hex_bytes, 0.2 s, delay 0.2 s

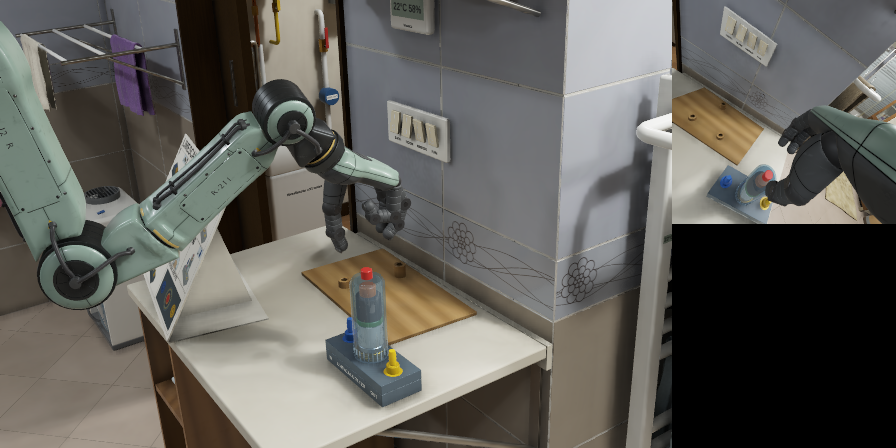R 8 496 1117, 0 100 8, 86 -4 50, 59, tips 19 17 149, 31 96 150, 8 94 150, -14 48 80. Base. Camera 753, -3 39 92, 100 7 0

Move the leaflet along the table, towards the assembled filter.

A427C57AF8137C1879AC58008198008007F28007FE7DB801800800800800800800
